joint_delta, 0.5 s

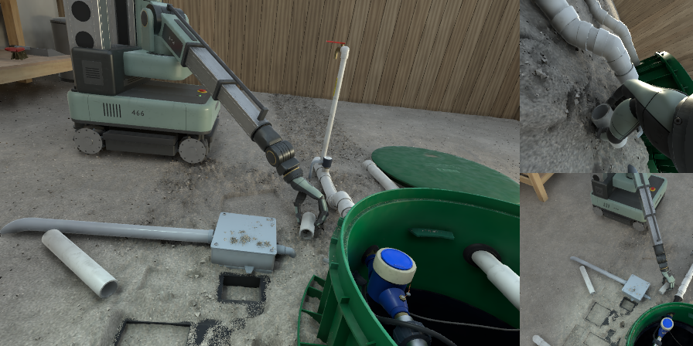R joints 48 65 200 200 17 -17 -56, 644 -640 24, -2 -45 -89, 97 -23 9, 34, tips 17 21 124, 20 70 125, 3 71 125, -13 69 122. Torso joints 34. Camera 415 -1422 530, 7 91 -41, 99 -3 11

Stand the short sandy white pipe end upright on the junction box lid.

R543545490490632411480485t499520495i500487497m501493498r501498500
